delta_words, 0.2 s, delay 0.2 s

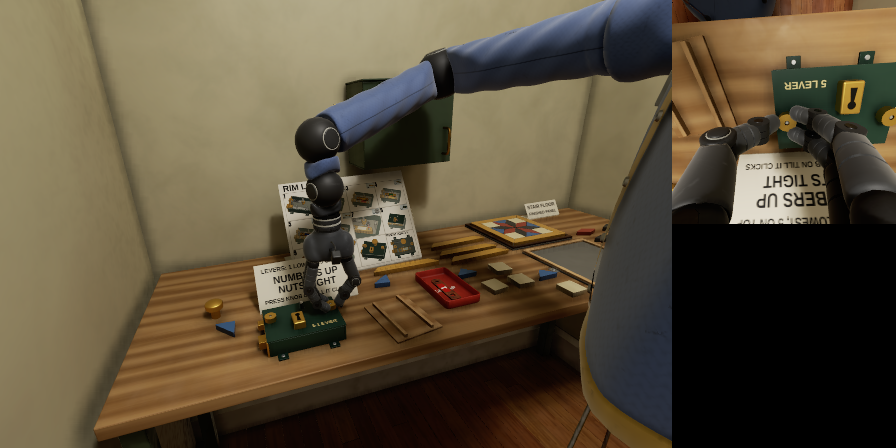R -30 421 663, 0 100 1, -99 0 -17, 10, tips 0 -17 176, 15 17 177, -15 16 178. Base. Camera 484, -2 34 94, 100 5 0

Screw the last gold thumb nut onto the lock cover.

R near 2 cw 37 close 10t500524488i500481492m500482492 B500500500
